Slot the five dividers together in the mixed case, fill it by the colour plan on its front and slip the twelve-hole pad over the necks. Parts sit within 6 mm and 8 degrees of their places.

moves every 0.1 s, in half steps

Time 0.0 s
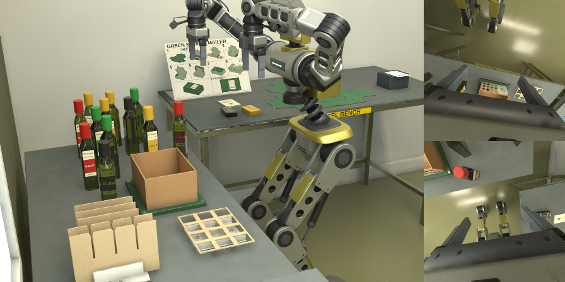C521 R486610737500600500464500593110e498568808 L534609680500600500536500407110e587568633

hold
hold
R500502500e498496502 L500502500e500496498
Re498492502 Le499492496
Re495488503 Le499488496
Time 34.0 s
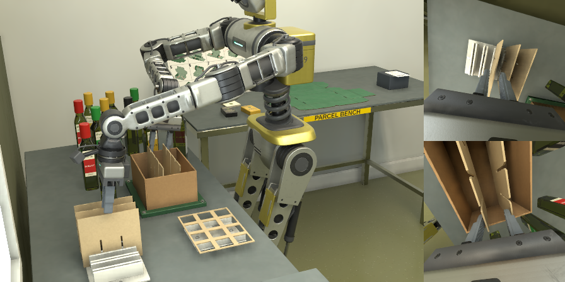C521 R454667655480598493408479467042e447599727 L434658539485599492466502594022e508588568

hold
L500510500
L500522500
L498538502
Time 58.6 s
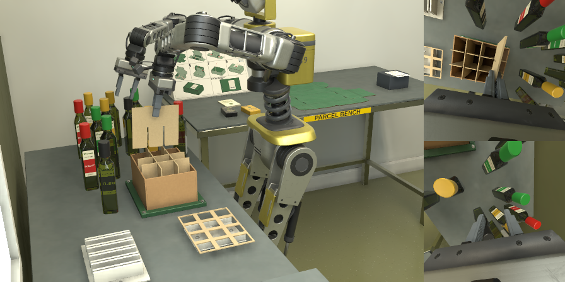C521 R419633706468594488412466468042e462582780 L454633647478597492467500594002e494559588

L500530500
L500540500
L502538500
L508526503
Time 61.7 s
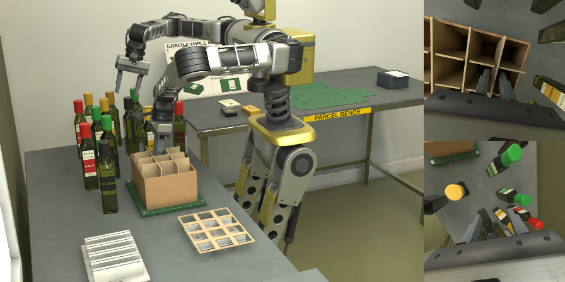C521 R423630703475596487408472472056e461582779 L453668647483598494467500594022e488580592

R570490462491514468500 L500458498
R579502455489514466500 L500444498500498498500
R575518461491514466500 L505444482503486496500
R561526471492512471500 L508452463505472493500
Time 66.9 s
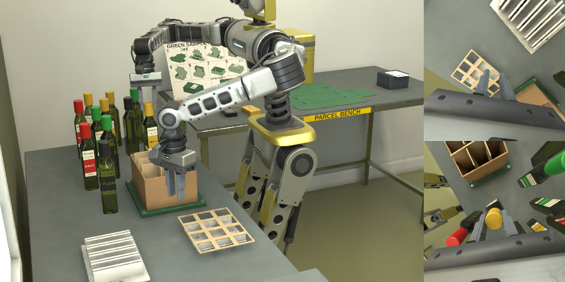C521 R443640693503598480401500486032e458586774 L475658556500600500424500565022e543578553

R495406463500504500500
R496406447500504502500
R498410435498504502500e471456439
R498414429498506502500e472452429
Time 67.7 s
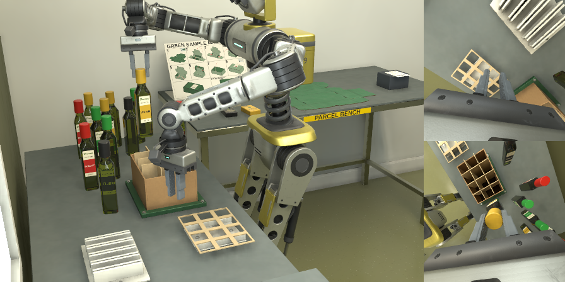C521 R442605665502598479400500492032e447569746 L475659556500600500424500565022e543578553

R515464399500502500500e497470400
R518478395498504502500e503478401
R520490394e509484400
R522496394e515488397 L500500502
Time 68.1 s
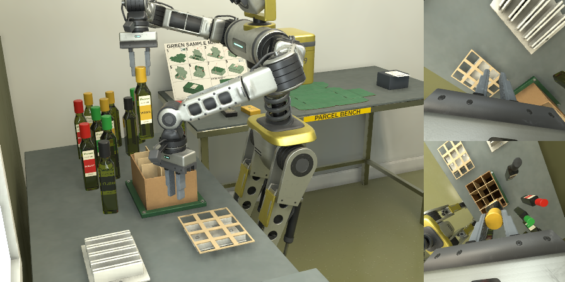C521 R445600645501598479400500494032e448564724 L475658556500600500424500565022e543578553

R522502394500502500500e523494398
R521506396500504500500e531496399
R521510402e536500406
R517512414498502502500e536504418
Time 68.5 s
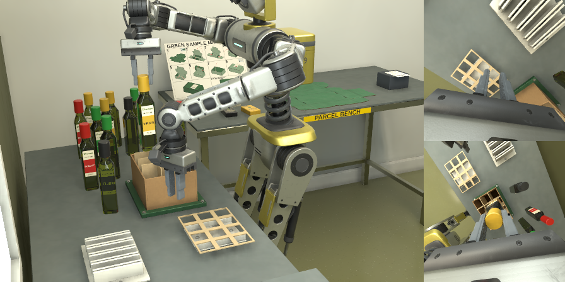C521 R451601620501598480400501496032e454563702 L475659556500600500424500565022e543578553

R511514441e528506446
R507512467500502500500
R502506486500502500500
hold
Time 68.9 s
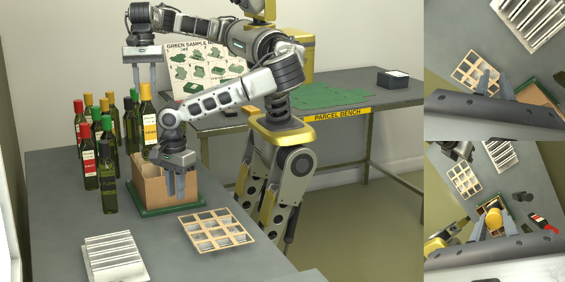C521 R453604611501598479400500497032e459564693 L475659556500600500424500565022e543578553

R498498502
hold
hold
hold
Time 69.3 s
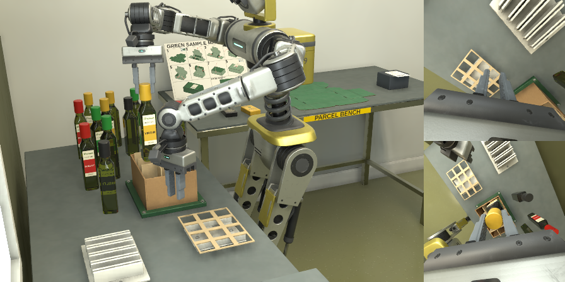C521 R452604611501598479400500497032e458564693 L475659556500600500424500565022e543578553

R500510502
R500522502498500500500
R500532502
R500536502
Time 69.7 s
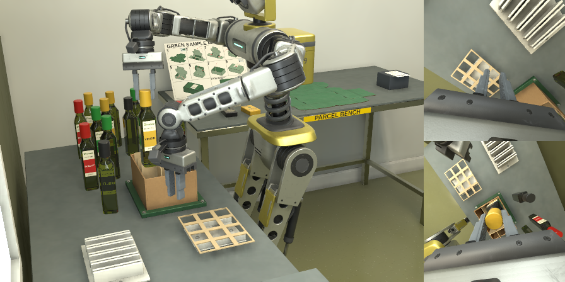C521 R452610611501598478400500497032e457567694 L475659556500600500424500565022e543578553

R502540500
R502540502
R502540502
R502544502
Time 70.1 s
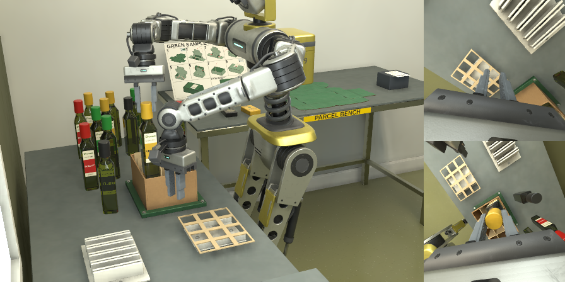C521 R452619611501598478400500497032e455572695 L475659556500600500424500565022e543578553

R502552500e495520503
R502560500
R500572500
R500578500
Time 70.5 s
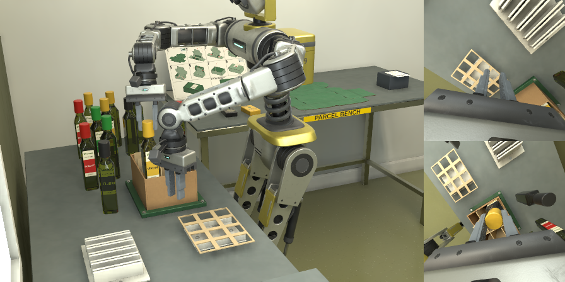C521 R452634611501598478400500497032e454578695 L475659556500600500424500565022e543578553

R502566500
R502548500
R502530500
R500518502
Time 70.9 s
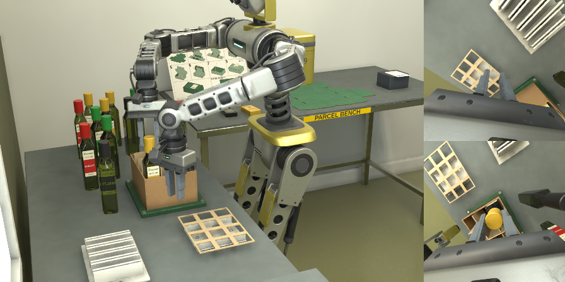C521 R453645611501598478400500497032e454585695 L475659556500600500424500565022e543578553

R500506502
R500500502500502500500
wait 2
R500498500
hold
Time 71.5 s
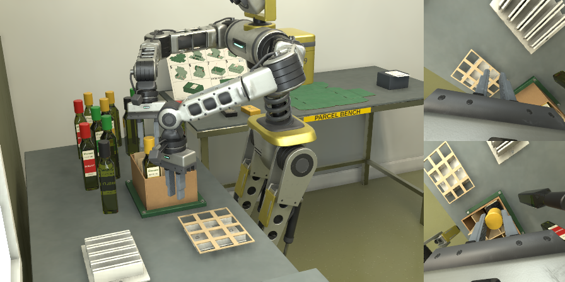C521 R453645611501598478400500498032e454586695 L475659556500600500424500565022e543578553

hold
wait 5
R500498500500500500524
R500500500
hold
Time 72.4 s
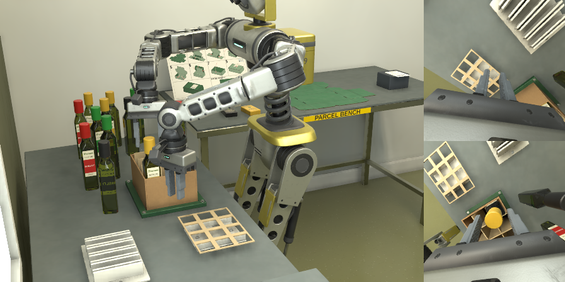C521 R453645611501598478400500498056e454586695 L475658556500600500424500565022e543578553

hold
hold
R500494500
R500484500
R500466500
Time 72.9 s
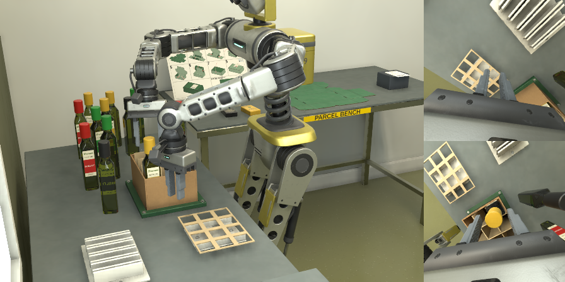C521 R453643611501598478400500498056e454585695 L475659556500600500424500565022e543578553

R500452502
R492450511
R480460527500502500500
R462470549500504500500
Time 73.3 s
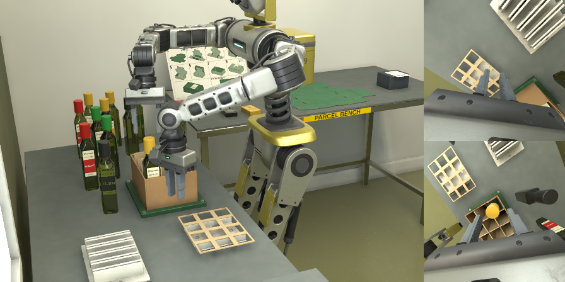C521 R451634614500598478400500499056e453580698 L475659556500600500424500565022e543578553

R447476569500506500500e472482567
R440480580502506500500
R439484584502506500500
R439490584500506500500
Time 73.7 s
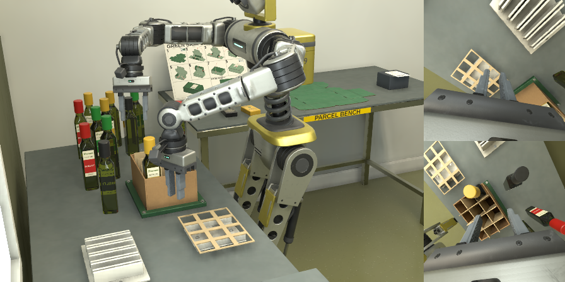C521 R439629630499598479400500503056e447578713 L475659556500600500424500565022e543578553

R439494586500508500500
R439500586500510498500e491498575
R439504586502510498500
R439506586502508500500
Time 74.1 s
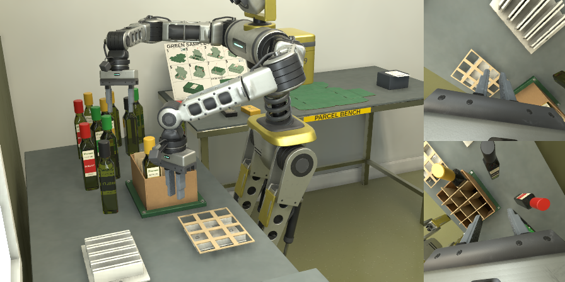C521 R425629649498598479400500510056e445578730 L475658556500600500424500565022e543578553

R439508584500506500500
R442512578500506500500
R447518571502506500500
R462522553
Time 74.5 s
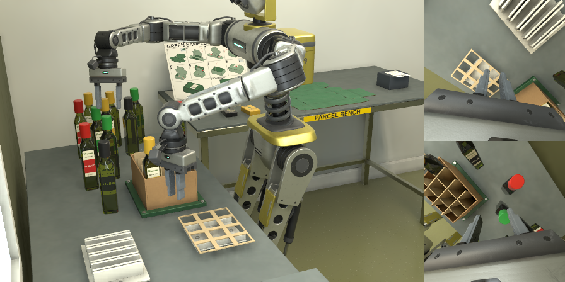C521 R413631666497598479401500514056e445581742 L475659556500600500424500565022e543578553

R477522531500502500500e502504516
R490518513500502500500
hold
hold
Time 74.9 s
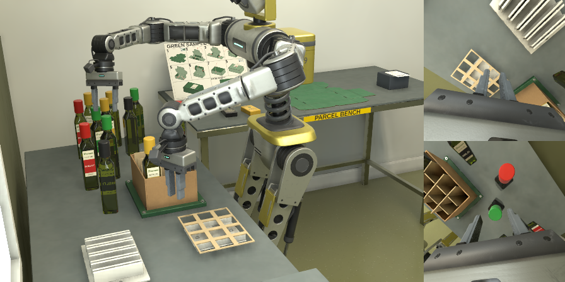C521 R410635670497598479401500515056e446582745 L475659556500600500424500565022e543578553

hold
hold
R500502500
R500510500
R500522500
